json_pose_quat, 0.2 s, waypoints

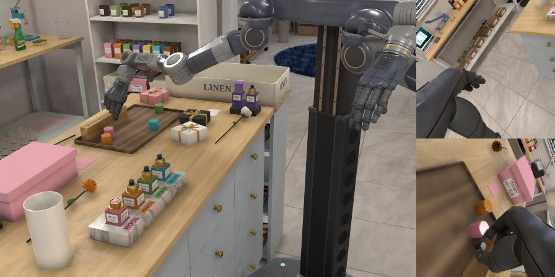R 404 -674 73, 20 -22 -95, 77 64 2, 2, tips 15 34 124, 16 59 126, 6 44 70, -10 40 61, -21 40 55. L 356 399 350, 0 0 -100, -100 0 0, 96, tips 15 12 123, 21 -106 124, 4 -106 125, -13 -107 122, -28 -104 102. Base. Camera 1259 902 737, -59 -70 -40, -75 66 -3
{"right": {"position": [0.404, -0.674, 0.073], "rotation": [0.140, 0.421, 0.895, -0.055], "gripper": 0.002, "thumb": [0.015, 0.034, 0.124], "index": [0.016, 0.059, 0.126], "middle": [0.006, 0.044, 0.070], "ring": [-0.010, 0.040, 0.061], "little": [-0.021, 0.040, 0.055]}, "left": {"position": [0.356, 0.399, 0.350], "rotation": [0.001, 0.707, -0.707, -0.001], "gripper": 0.096, "thumb": [0.015, 0.012, 0.123], "index": [0.021, -0.106, 0.124], "middle": [0.004, -0.106, 0.125], "ring": [-0.013, -0.107, 0.122], "little": [-0.028, -0.104, 0.102]}, "base": [0.000, 0.000, 0.000]}

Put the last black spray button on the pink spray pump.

{"right": {"position": [0.422, -0.643, 0.122], "rotation": [0.139, 0.425, 0.893, -0.055], "gripper": 0.000, "thumb": [0.016, 0.042, 0.122], "index": [0.017, 0.051, 0.124], "middle": [0.006, 0.044, 0.067], "ring": [-0.010, 0.040, 0.059], "little": [-0.021, 0.040, 0.053]}, "left": {"rotation": [0.002, 0.707, -0.707, 0.000]}}
